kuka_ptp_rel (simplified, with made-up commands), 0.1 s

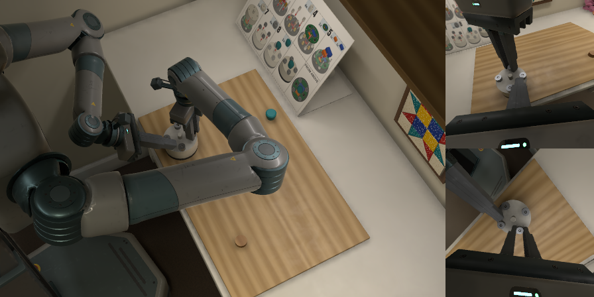R joints 77 21 -96 110 -105 84 -27, 504 -29 73, 0 -1 -100, 89 45 0, 19. L joints 55 20 -111 138 -8 -100 92, 433 -24 72, 73 -31 -61, -39 -92 0, 0. Torso joints 775. Base. Camera 34 -846 1534, 30 42 -86, 80 -61 -2

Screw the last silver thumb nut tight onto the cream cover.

R: PTP_REL {A1 -0.97, A2 0.02, A3 1.14, A4 -0.05, A5 -0.53, A6 1.03, A7 11.25}
R: GRIP(13.0)
